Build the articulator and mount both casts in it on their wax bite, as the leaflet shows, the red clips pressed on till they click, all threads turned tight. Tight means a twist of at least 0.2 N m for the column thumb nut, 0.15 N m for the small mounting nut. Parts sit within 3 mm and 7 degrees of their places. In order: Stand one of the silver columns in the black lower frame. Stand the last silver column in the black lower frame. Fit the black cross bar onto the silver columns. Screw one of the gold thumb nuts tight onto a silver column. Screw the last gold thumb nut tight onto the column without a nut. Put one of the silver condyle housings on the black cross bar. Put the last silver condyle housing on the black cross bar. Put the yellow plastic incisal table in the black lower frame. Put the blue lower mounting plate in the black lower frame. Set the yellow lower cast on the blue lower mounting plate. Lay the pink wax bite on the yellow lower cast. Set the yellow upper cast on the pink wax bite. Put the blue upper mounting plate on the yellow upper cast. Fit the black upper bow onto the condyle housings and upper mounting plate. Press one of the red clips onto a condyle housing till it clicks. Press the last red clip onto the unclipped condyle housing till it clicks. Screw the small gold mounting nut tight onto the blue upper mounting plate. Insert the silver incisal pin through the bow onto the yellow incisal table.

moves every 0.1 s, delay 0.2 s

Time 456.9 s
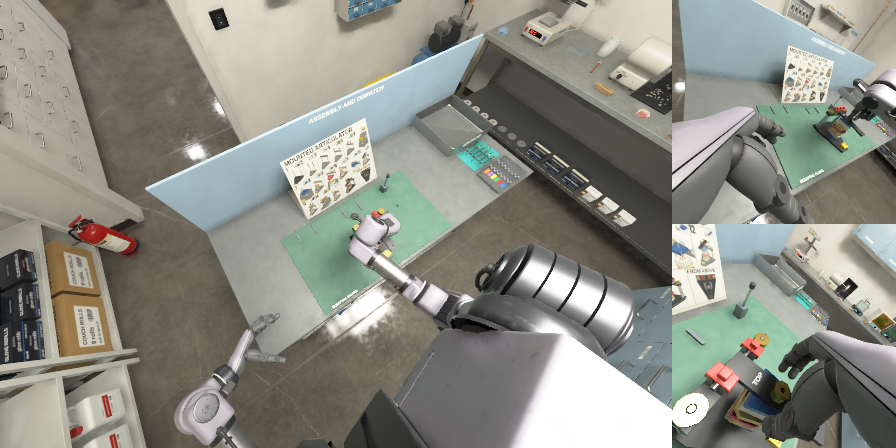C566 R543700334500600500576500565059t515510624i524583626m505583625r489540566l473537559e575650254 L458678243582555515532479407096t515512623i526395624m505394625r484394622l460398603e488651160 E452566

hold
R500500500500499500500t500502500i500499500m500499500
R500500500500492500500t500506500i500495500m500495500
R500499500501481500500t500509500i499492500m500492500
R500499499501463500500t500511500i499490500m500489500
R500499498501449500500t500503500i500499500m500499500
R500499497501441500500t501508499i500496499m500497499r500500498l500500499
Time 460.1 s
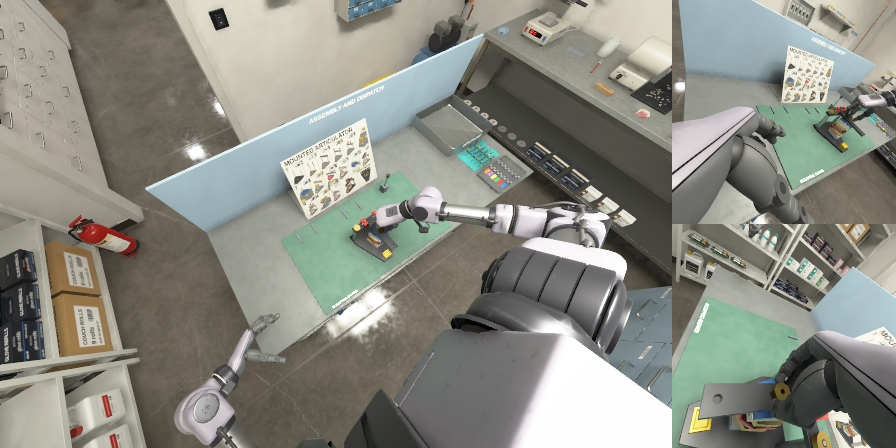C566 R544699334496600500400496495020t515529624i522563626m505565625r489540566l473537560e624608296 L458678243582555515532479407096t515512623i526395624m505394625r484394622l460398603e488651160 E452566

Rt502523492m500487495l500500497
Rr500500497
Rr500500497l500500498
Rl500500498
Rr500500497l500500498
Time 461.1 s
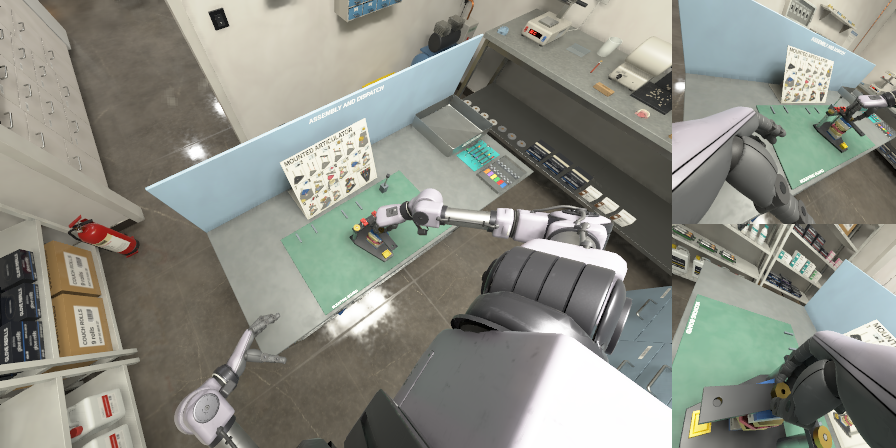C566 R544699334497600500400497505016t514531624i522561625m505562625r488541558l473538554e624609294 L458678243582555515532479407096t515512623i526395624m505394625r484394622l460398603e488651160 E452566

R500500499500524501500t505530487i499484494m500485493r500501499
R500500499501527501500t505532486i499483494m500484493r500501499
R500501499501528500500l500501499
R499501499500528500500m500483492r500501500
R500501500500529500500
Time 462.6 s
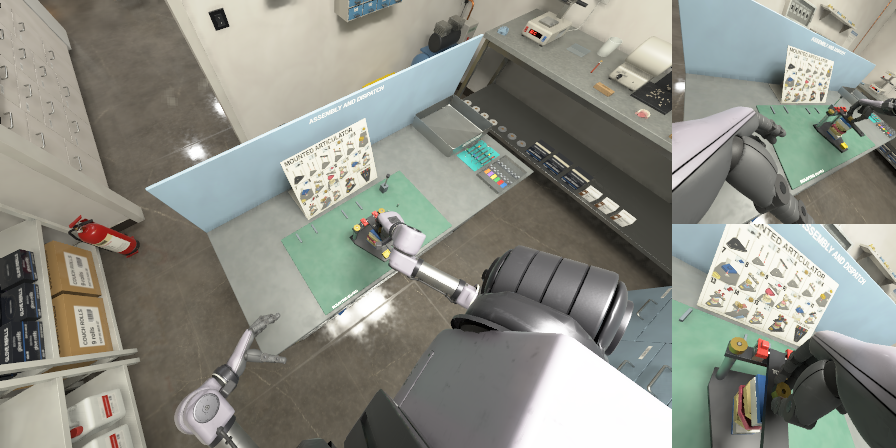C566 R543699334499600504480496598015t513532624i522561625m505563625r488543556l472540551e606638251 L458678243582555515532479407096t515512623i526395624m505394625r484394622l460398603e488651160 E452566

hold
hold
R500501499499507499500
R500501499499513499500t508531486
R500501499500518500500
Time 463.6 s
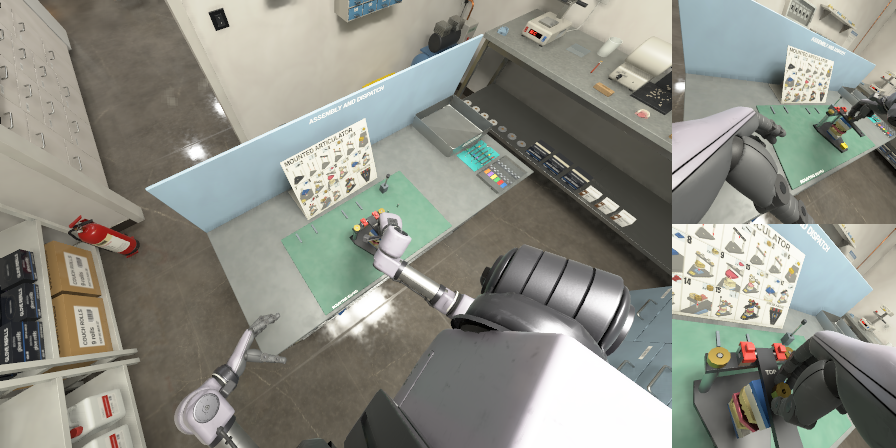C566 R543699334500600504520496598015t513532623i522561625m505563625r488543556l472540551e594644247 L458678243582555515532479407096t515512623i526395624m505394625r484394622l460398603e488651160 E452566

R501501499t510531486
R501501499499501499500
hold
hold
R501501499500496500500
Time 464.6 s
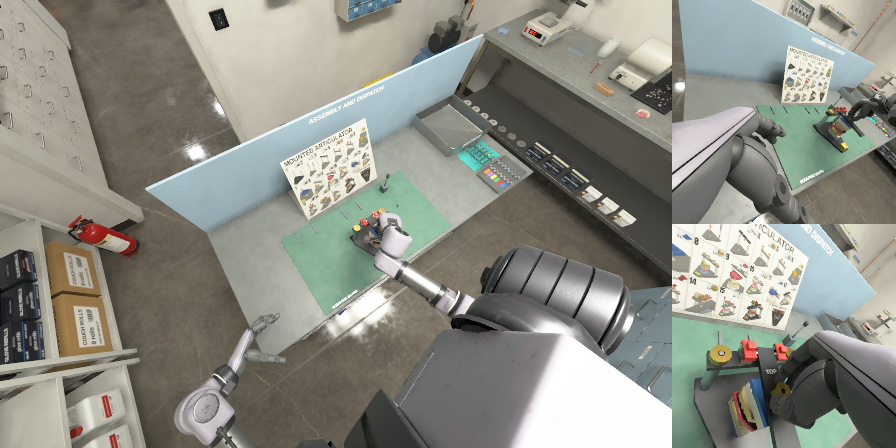C566 R543699334501600504510496599015t516532624i522562625m505562625r488543556l472540551e594644247 L458678243582555515532479407096t515512623i526395624m505394625r484394622l460398603e487651160 E452566

R500501499500491501500
hold
hold
R499501499t502531486
hold
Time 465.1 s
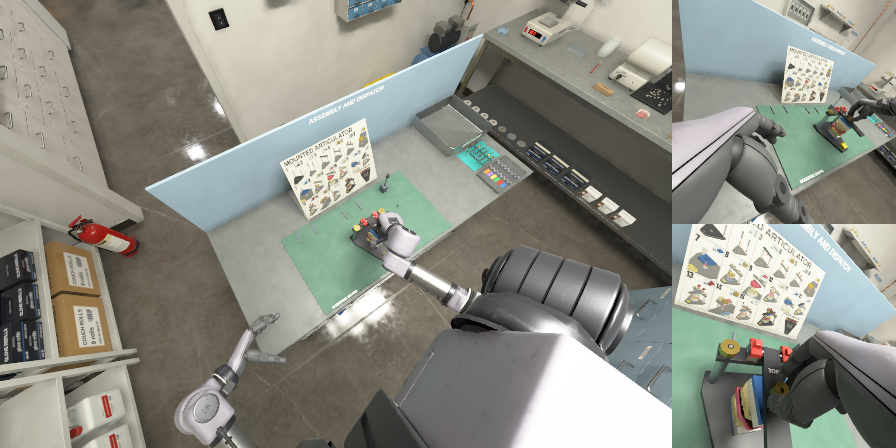C566 R543699334500600504495496600015t519532624i522562625m505561625r488543556l472540551e601640249 L458678243582555515532479407096t515512623i526395624m505394625r484394622l460398603e487651160 E452566

R499501499500497500500
R499501499500495500500
R500501499499493500500t501531487
R500501499499493500500
hold
hold
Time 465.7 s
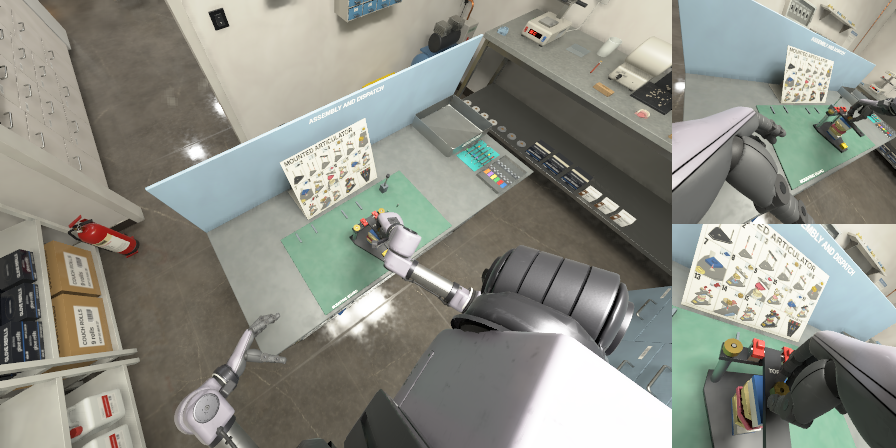C566 R543699334500600504489496599015t519532624i522562625m505561625r488543556l472540551e603640250 L458678243582555515532479407096t515512623i526395624m505394625r484394622l460398603e488651160 E452566

Rt500531486
hold
hold
R500501500500499500500
R501501500t499531486i499482493
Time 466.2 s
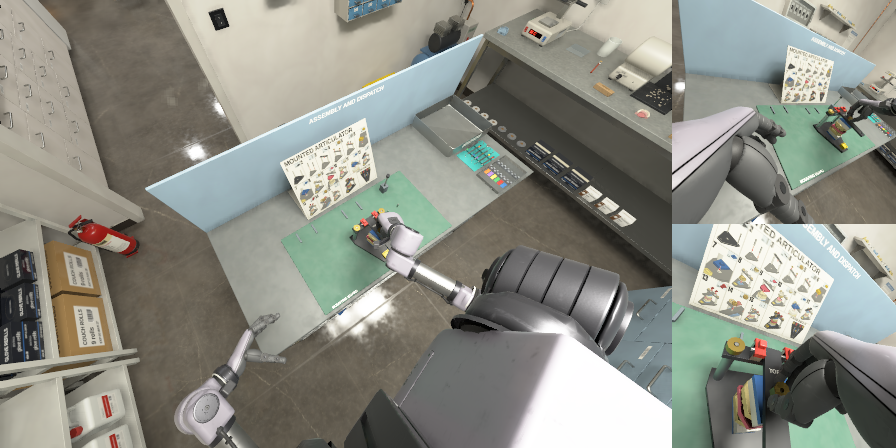C566 R543699334500600504486496599015t519532624i522562625m505561625r488543556l472540551e604639250 L458678243582555515532479407096t515512623i526395624m505394625r484394622l460398603e488651160 E452566

hold
R501501500
hold
hold
Rt498530486
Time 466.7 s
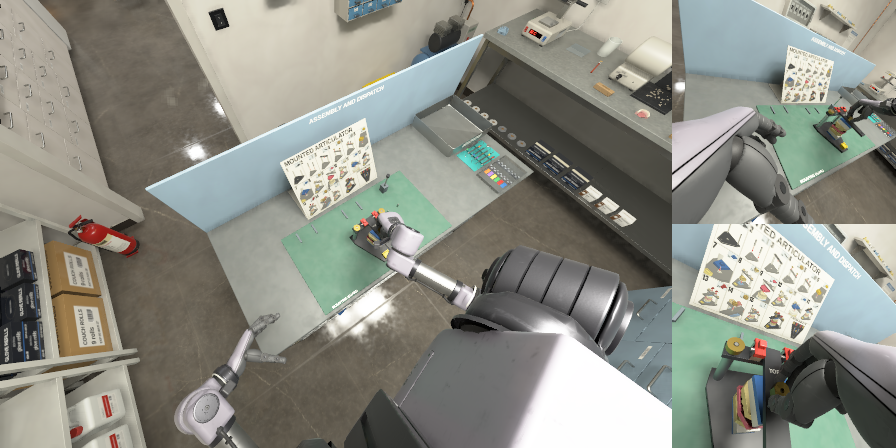C566 R543699334499600504485496599015t518532624i522562625m505561625r488543556l472540551e604639251 L458678243582555515532479407096t515512623i526395624m505394625r484394622l460398603e488651160 E452566

hold
hold
hold
Rt499526490i499485495m500487494
Rt499511497i500493498m500494498
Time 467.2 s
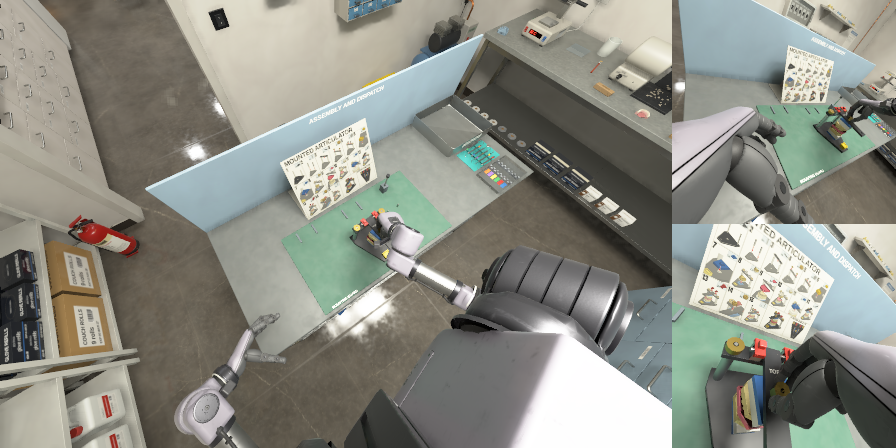C566 R543699334499600504485496599015t517532624i522562625m505561625r488543556l472540551e604639251 L458678243582555515532479407096t515512623i526395624m505394625r484394622l460398603e488651160 E452566

Rt500499500i500501500m500499500
Rm500501500
Ri500501500
Rt499500500m500501500
R500500500t500498500i500501500m500502500
Rt499494500i501505500m500506500r500499502l500499502
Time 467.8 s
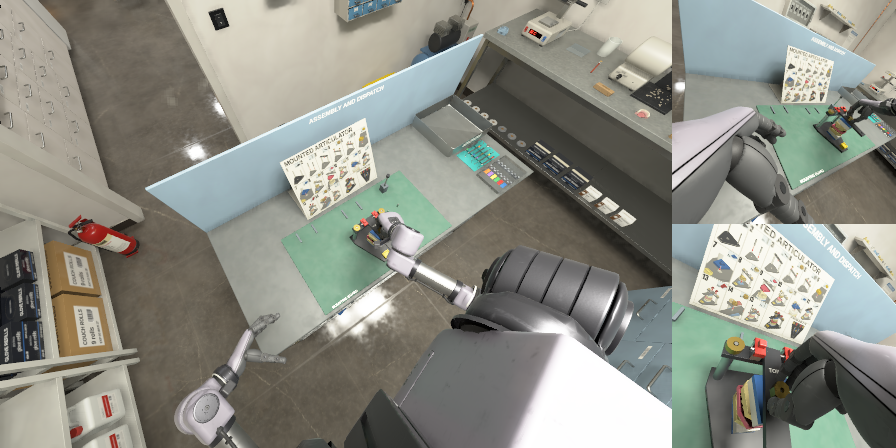C566 R543699334499600504485496599019t518530624i522564626m505563625r488543556l472540551e604639251 L458678243582555515532479407096t515512623i526395624m505394625r484394622l460398603e488651160 E452566

Rt498491500i501508499m500509499r500499505l500499504
Rt497491500m500506500r500499505l501498505
Rt497493500i500503500m500502500r500499505l500498505
Rr500499505l500499504
Ri500499500r500499504l500500503
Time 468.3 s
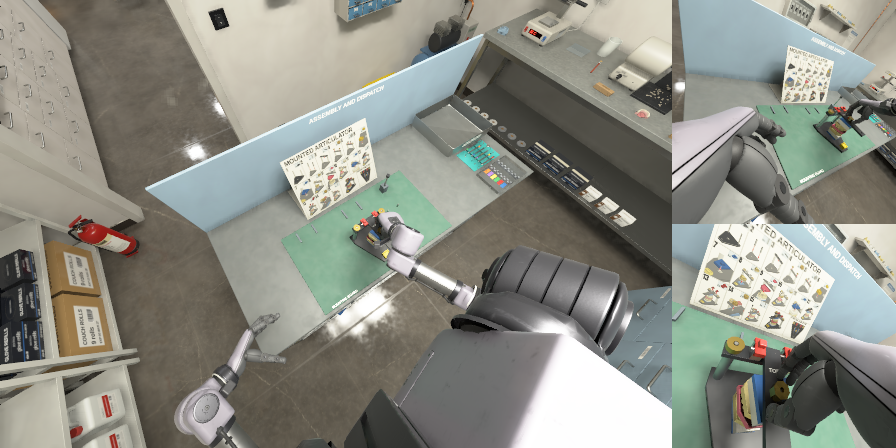C566 R543699334499600503485496599035t515522624i523572625m505572625r488542561l473538555e605639251 L458678243582555515532479407096t515512623i526395624m505394625r484394622l460398603e488651160 E452566

Rt499499501i500499500r500499503l500500502
Rt499500501
Rt500501501
hold
Rt500502500
hold
Rt501503500
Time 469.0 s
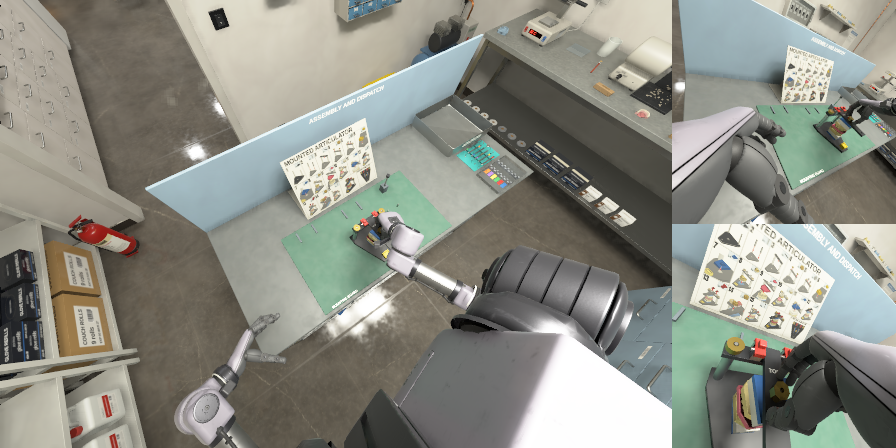C566 R543699334499600503485496599036t514520625i523571625m505571625r489540566l473537559e605639251 L458678243582555515532479407096t515512623i526395624m505394625r484394622l460398603e488651160 E452566

hold
R500500500t501501500i500502500m500503500
R500496500t501499500i500503500m500504500
R500489501
R501479505t500498499
R502472510
R505469522500501500500t500499500
R507471535499502500500
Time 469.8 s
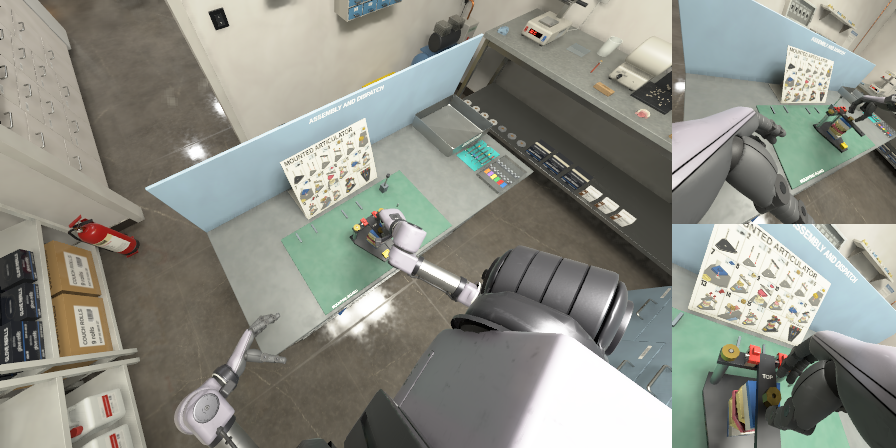C566 R543695335499600504485496599039t515520625i523574625m505575625r489540566l473537559e607637253 L458678243582555515532479408096t515512623i526395624m505394625r484394622l460398603e488651160 E452566

R509479547
R510488552499502500500
R511496553
R511498554500502499500
R512500555500502499500
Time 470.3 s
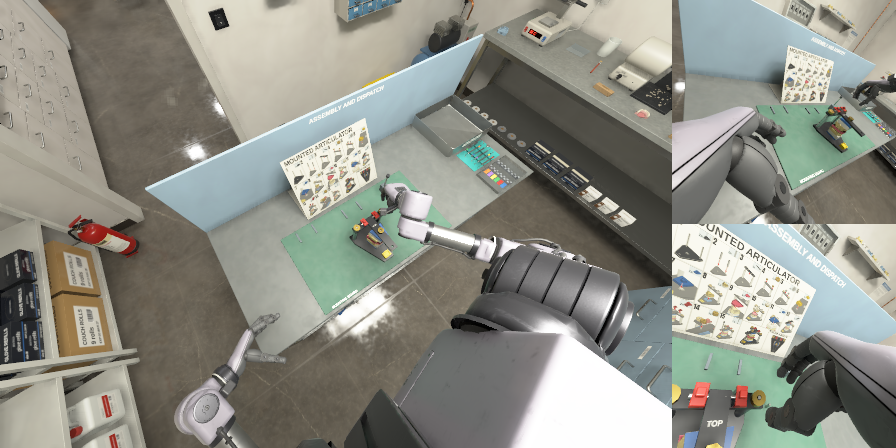C566 R548683356499600502488498599040t515519625i523574625m505575625r489540566l473537559e618624280 L458678243582555515532479408096t515512623i526395624m505394625r484394622l460398603e488651160 E452566

R511500555500503500500
R511501554500503500500
R511504553500502500500
R511512552500502500500
R510520546
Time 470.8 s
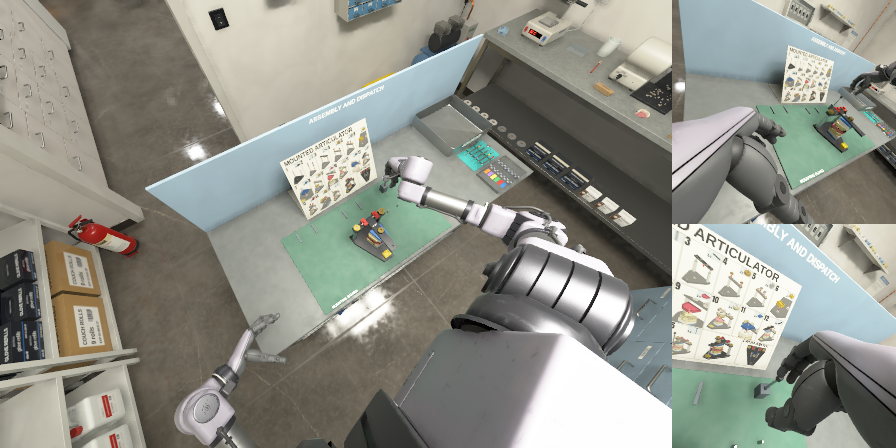C566 R554683384500600501492499600040t515519625i523574625m505575625r489540566l473537559e613620298 L458678243582555515532479408096t515512623i526395624m505394625r484394622l460398603e488651160 E452566

R506528533500501499500
R503532520500501499500
R501530508
R500522502
R500514499
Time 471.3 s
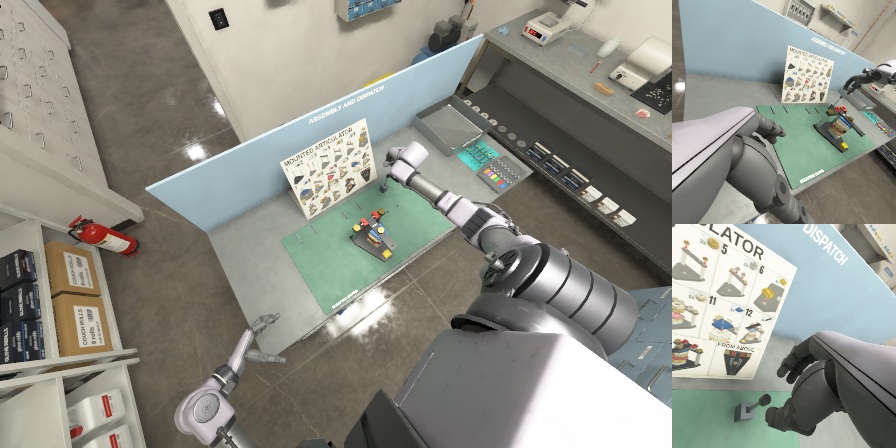C566 R558693402500600499494501600040t515519625i523574625m505575625r489540566l473537559e594629305 L458678243582555515532479408096t515512623i526395624m505394625r484394622l460398603e488651160 E452566

R499508499
hold
R499502500
hold
hold
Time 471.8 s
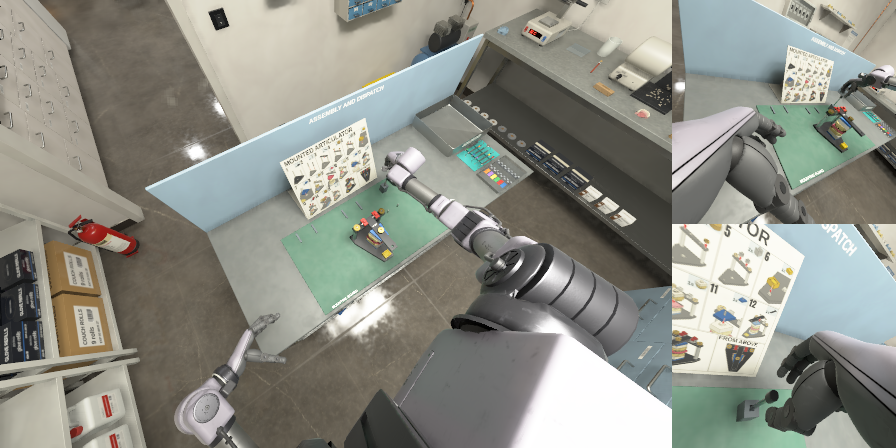C566 R558699403500600500494500600040t515519625i523574625m505575625r489540566l473537559e589632304 L458678243582555515532479407096t515512623i526395624m505394625r484394622l460398603e488651160 E452566

R500505500t500502500i500498500m500499500
R500510500t500506500i500495500m500495500
R499512499
R499510500t500505500i500495500m500495500
R500508500t500505500i500495500m500495500
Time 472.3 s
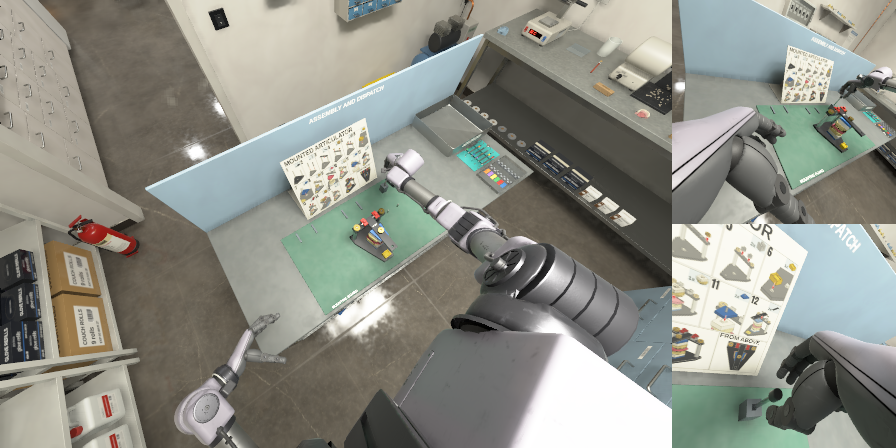C566 R558702403500600500494500600034t515522625i523571625m505572625r489540566l473537559e587633304 L458678243582555515532479408096t515512623i526395624m505394625r484394622l460398603e488651160 E452566

R500506500t500505500i500495500
R500504500t500505500i500495500m500495500
Rt500505500i500495500m500495500
Rt500505500i500495500m500495500
R501500500t500505500i500495500m500495500
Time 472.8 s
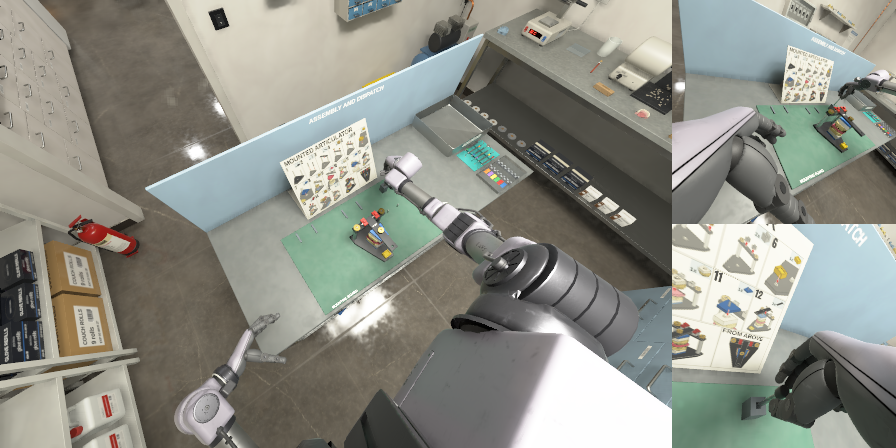C566 R558706403500600500494500600020t515530625i522564625m505565625r489540566l473537559e584634304 L458678243582555515532479407096t515512623i526395624m505394625r484394622l460398603e488651160 E452566

Rt500505500i500495500m500495500
Rt500505500i500495500m500495500
Rt500500499i499494500m500501500
Rt500507498i500497499m500497499
Rt501516494i500494497m500494496r500500498l500500498
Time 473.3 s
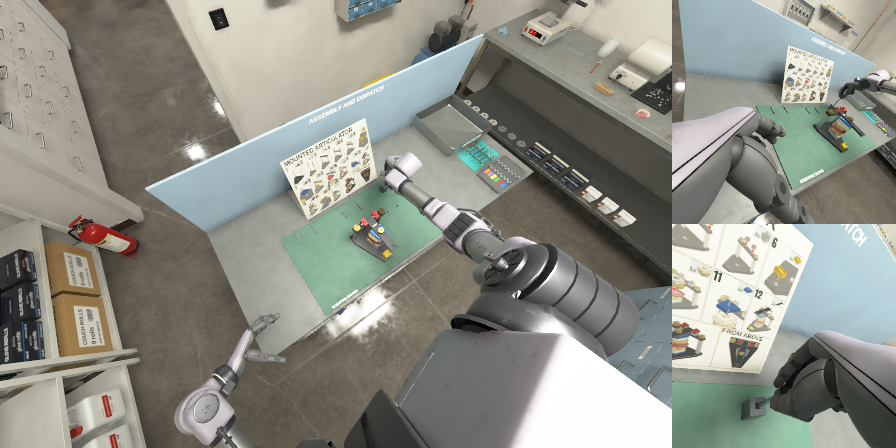C566 R558706403500600500494500600010t515534625i521557626m505559626r489540566l473537559e584634304 L458678243582555515532479407096t515512623i526395624m505394625r484394622l460398603e488651160 E452566

Rt502520493i500494496m500491496r500500497
Rt502518494l500500497
Rt502516495i499493498r500500497
Rr500500497l500500498
Rl500500498
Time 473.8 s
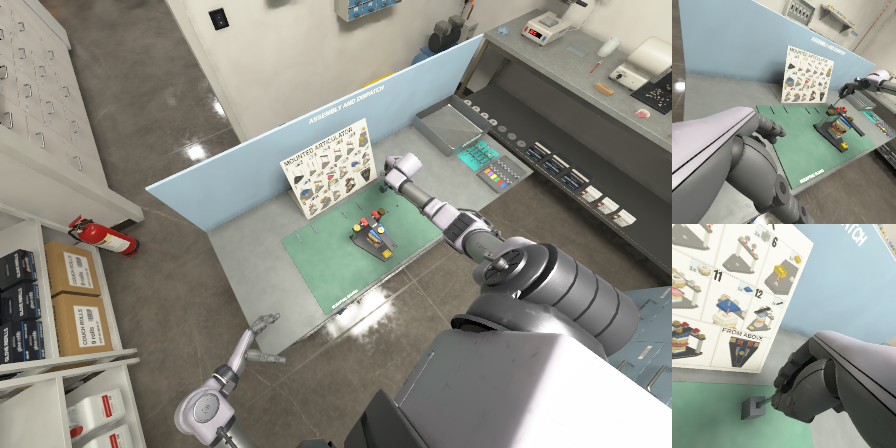C566 R558706403500600500494500600007t515536624i521557625m505560625r489540563l473537557e584634304 L458678243582555515532479407096t515512623i526395624m505394625r484394622l460398603e488651160 E452566

Rr500500497l500500498
hold
Ri499493497r500501497l500501498
R500499500
R500496500
R500491500m500491496r500501499l500501498
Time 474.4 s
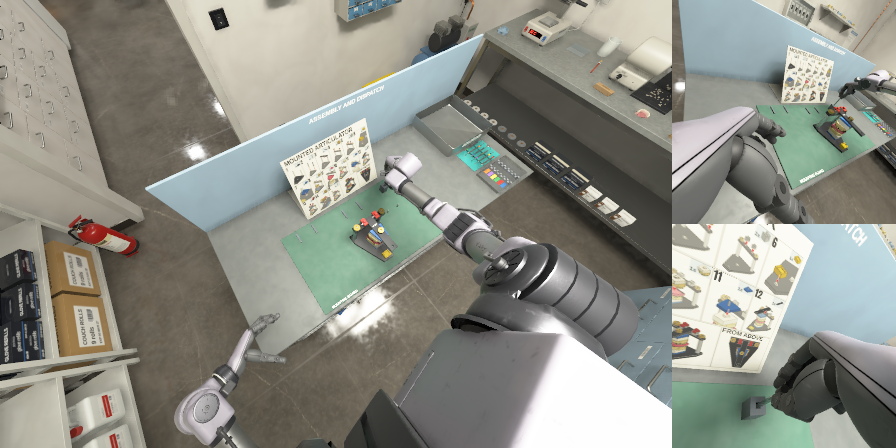C566 R558706403500600500494500600007t515536624i521557625m505560625r489540559l473537554e584634304 L458678243582555515532479407096t515512623i526395624m505394625r484394622l460398603e488651160 E452566

R500481500
R500472500
R500471500r500501499l500501499
R500476500t502518493i499492497m500490495
R499481500t502516494i499493497m500491496
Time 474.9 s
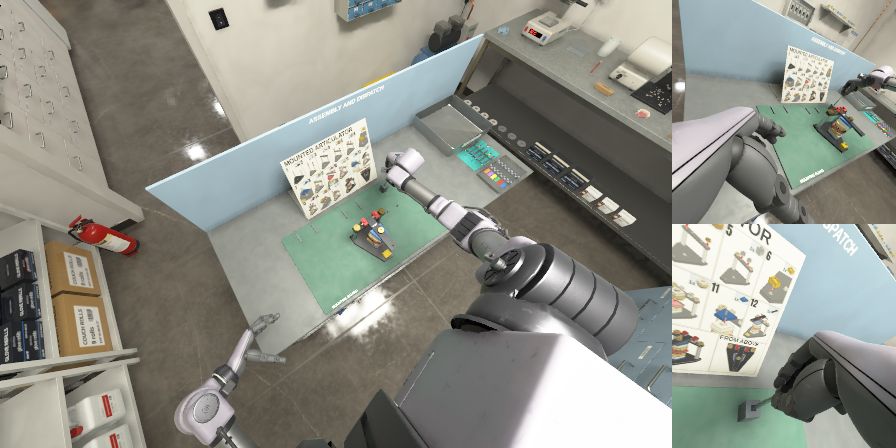C566 R558698403500600500494500600007t515536624i521556625m505560625r488542557l472539551e590631304 L458678243582555515532479407096t515512623i526395624m505394625r484394622l460398603e487651160 E452566

R500486500
R500492500
hold
hold
hold
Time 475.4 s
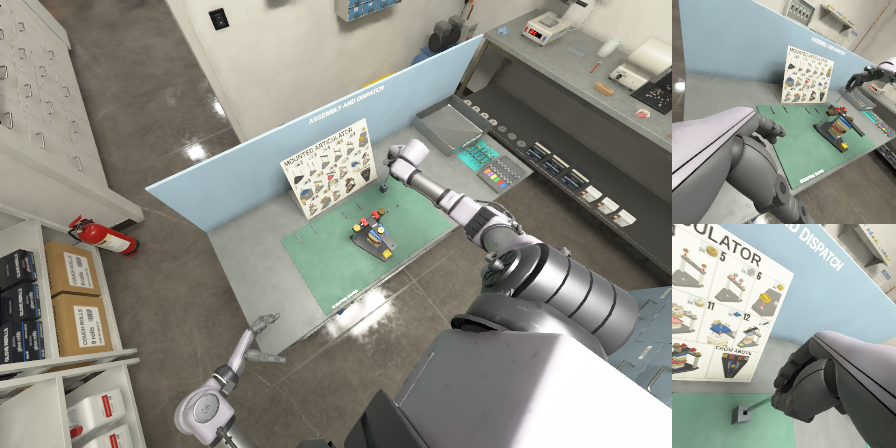C566 R558690403500600500494500600007t515536624i521557625m505560625r488543556l472540551e596628306 L458678243582555515532479407096t515512623i526395624m505394625r484394622l460398603e488651160 E452566

B496500500
B485500501
B470500501
B455500502
B445501502
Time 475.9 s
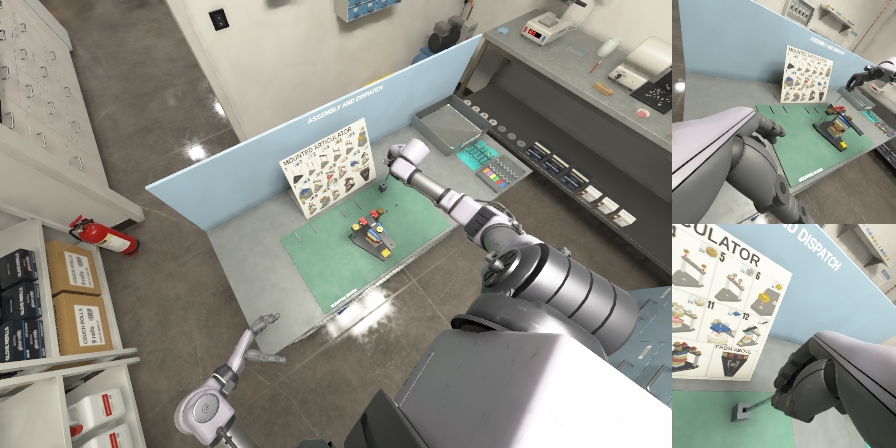C566 R557690403500600500494500600007t515536624i521557625m505560625r488543556l472540551e595628306 L458679242582555516532479408096t515512623i526395624m505394625r484394622l460398603e487652160 E452566

B441501502
B443501502
B447501502
B459501501
B474500501
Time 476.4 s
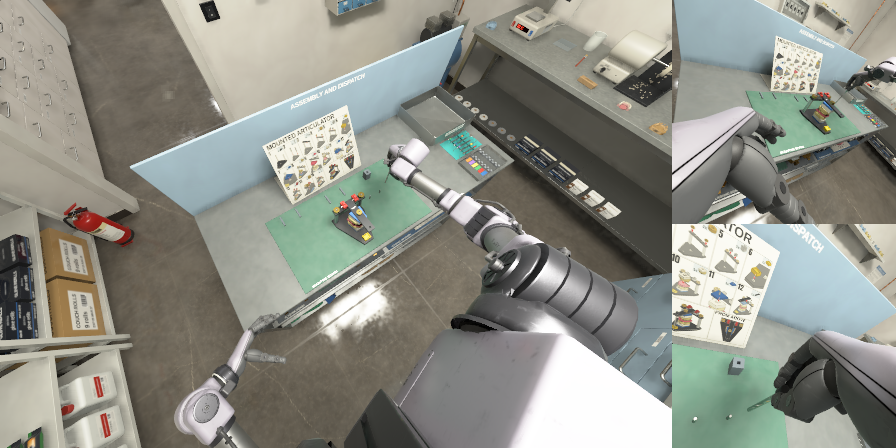C567 R564691397500600500493500600007t515536624i521557625m505560625r488543556l472540551e601629302 L466680236582555516533479408096t515512623i526395624m505394625r484394622l460398603e495652155 E452566

hold
hold
hold
hold
hold
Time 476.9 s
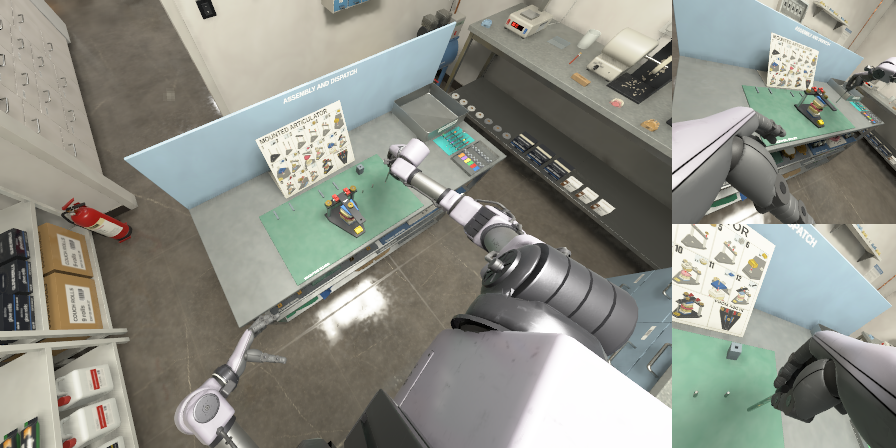C566 R558686402500600500494500600007t515536624i521557625m505560625r488543556l472540551e596624305 L458675242582555516532479408096t515512623i526395624m505394625r484394622l460398603e488648159 E452566

hold
R499496499
R498491496
R494486489
R490484481
R484482472m500490495
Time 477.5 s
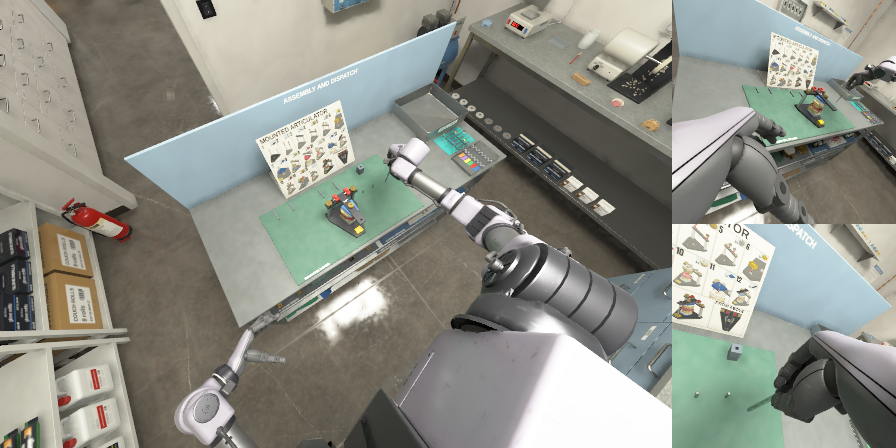C566 R558685401500600500494500600007t515536624i521557625m505560625r488543556l472540551e597624305 L458675242582555515532479407096t515512623i526395624m505394625r484394622l460398603e488648159 E452566

R480481466t502519493i499491497m500489495
R476481460499499500500t502521492i499490496m500488494
R475481458t502522491m500487494
R475483458
R475484457
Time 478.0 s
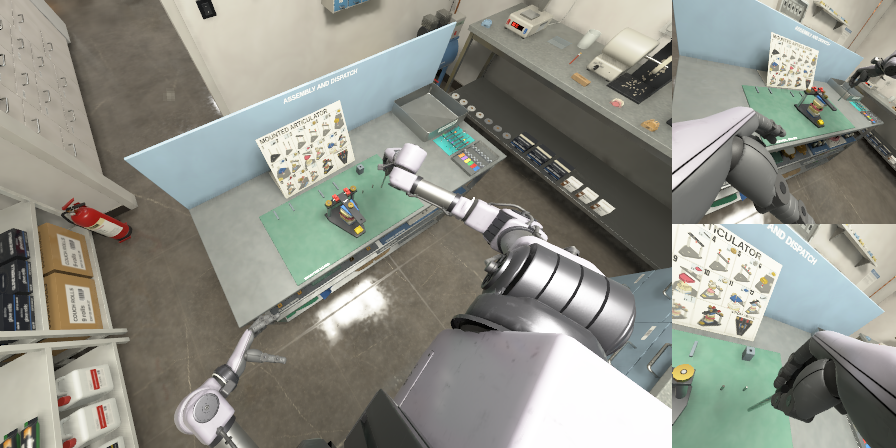C566 R549675386500600500494500600007t515537624i521556625m505560625r488543556l472540551e606621300 L458675242582555515531479407096t515512623i526395624m505394625r484394622l460398603e488648159 E452566

R474484456500499500500
R474485457
R474487456499499500500
R475489457
R478492462
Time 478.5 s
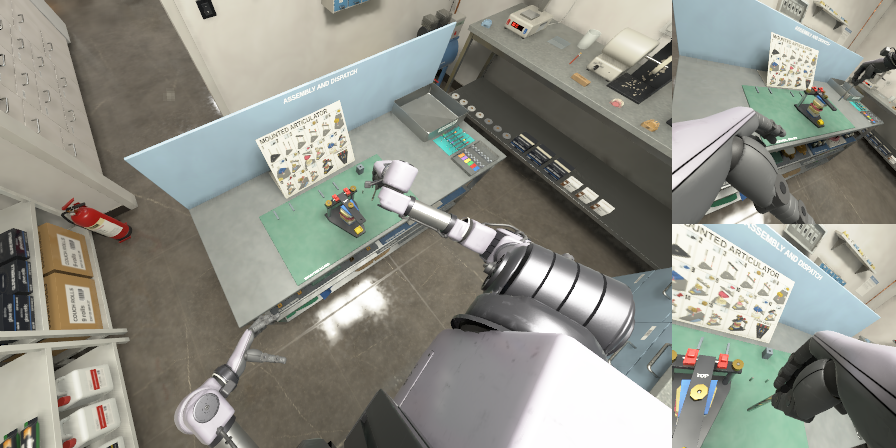C566 R536667364500600501493499600006t515537624i521556625m505560625r488543556l472540551e603630289 L458675242582555515531479407096t515512623i526395624m505394625r484394622l460398603e488648159 E452566

R481497469
R487503480
R493507489t502518493i499492497m500489495
R498507496t502515495i500494498m500490496
R499505499
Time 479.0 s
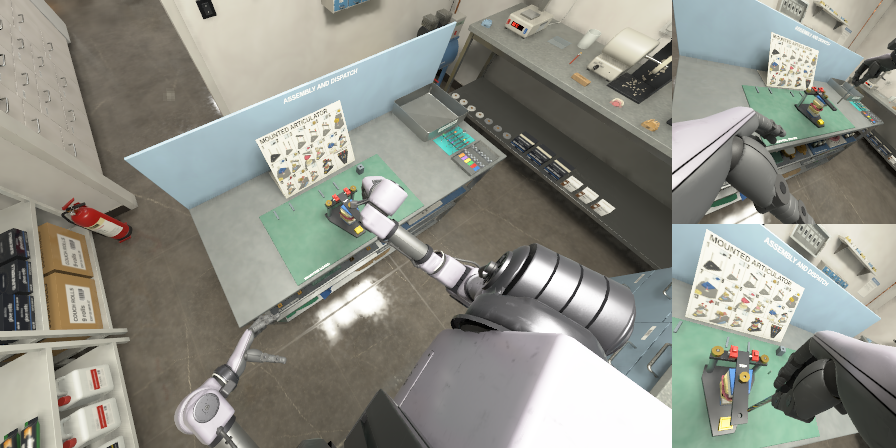C566 R526664347500600500493500600006t515537624i521556625m505560625r488543556l472540551e585644270 L458675242582555515532479407096t515512623i526395624m505394625r484394622l460398603e488648159 E452566

R500503500
hold
hold
hold
R499503500500499499500
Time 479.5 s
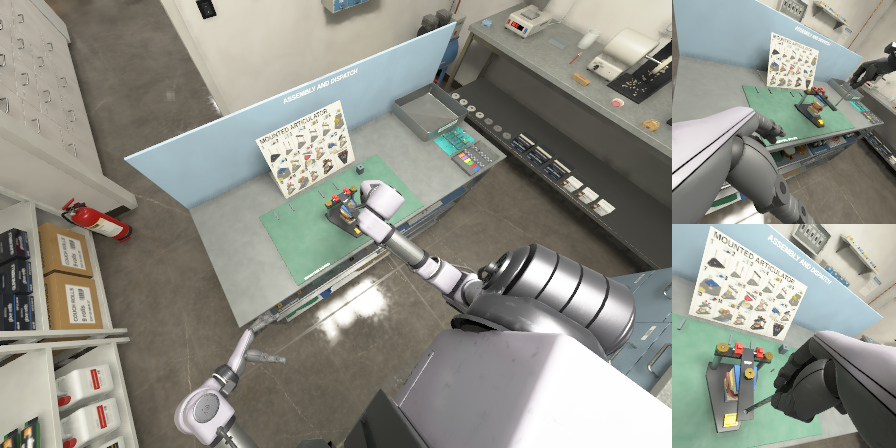C566 R525666346500600500493500600007t515536624i521556625m505560625r488543556l472540551e583645268 L458675242582555515532479407096t515512623i526395624m505394625r484394622l460398603e488648159 E452566

R498507500500499497500
R498508500
R498508500
R500507500
R500507500
